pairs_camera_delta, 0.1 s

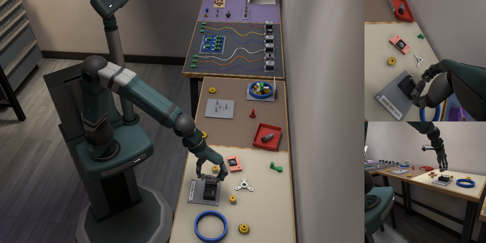R 99 200 1278, -10 86 50, 99 13 -2, 54, tips 15 11 124, 24 81 126, 6 79 125. Base. Camera 1117, -5 -73 -68

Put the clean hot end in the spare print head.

position x=-5 y=+16 z=+4 rotation rx=-0.7 ry=+0.0 rz=+0.3 grip=-14 thumb thumb_x=+1 thumb_y=+6 thumb_z=+0 index index_x=-1 index_y=-3 index_z=+0 middle middle_x=+0 middle_y=-3 middle_z=+0 | base forward=+0 left=+0 turn_left=+0.0
